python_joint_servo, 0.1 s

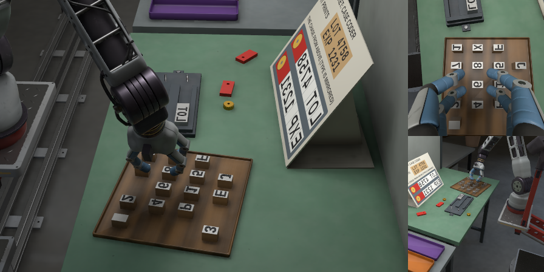R joints 35 26 115 28 55 -47, 716 -176 85, 6 42 -90, 99 -13 0, 39, tips 18 -28 146, 18 28 146, -18 28 147, -18 -27 146. Torso joints 355. Camera 857 -1201 927, -4 80 -60, 100 5 -1
arm.servo_j([0.614, 0.451, 2.008, 0.485, 0.951, -0.820])
arm.gripper.move(0.039)
arm.move_thumb(0.018, -0.028, 0.146)
arm.move_index(0.018, 0.028, 0.146)
arm.move_middle(-0.018, 0.028, 0.147)
arm.move_ring(-0.018, -0.027, 0.146)
torso.move(0.355)

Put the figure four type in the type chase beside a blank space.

arm.servo_j([0.682, 0.505, 1.959, 0.464, 0.953, -0.854])
